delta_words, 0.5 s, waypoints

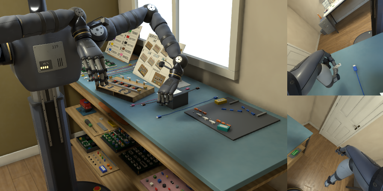R -180 376 1055, 0 100 0, 52 0 -85, 96, tips 15 -12 123, 21 106 124, 4 106 125, -13 107 122, -28 104 102. L 72 657 1390, 0 100 0, 67 0 75, 1, tips 18 -34 107, 19 -57 108, 7 -44 67, -10 -41 60, -22 -40 54. Base. Camera 1544, -2 40 92, 100 5 0

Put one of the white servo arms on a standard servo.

R left 1 up 1 away 1 tipaway 0t500500500 L left 1 up 1 away 1 tipaway 0 close 1t500497499i501504498m500500499r500500500l500500500 B438500500
